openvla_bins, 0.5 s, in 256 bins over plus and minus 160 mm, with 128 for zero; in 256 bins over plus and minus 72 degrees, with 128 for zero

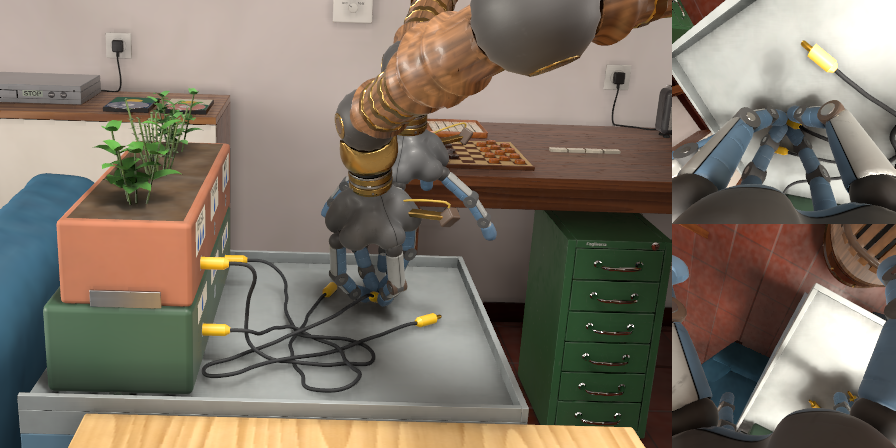R 118 8 1490, 3 87 49, -32 47 -82, 195, tips 0 -136 159, 137 0 162, 0 138 162, -139 0 162. L 61 94 1321, 7 81 58, 45 49 -75, 9, tips 0 20 178, 9 2 176, -2 -8 176, -19 -2 178. Camera 510, 3 -95 -30

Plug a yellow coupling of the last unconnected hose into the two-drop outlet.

108 103 158 128 128 128 255 128 128 128 128 128 128 128 128 128 128 128 128 126 112 121 128 128 128 0 128 129 129 131 128 130 127 125 130 124 127 131
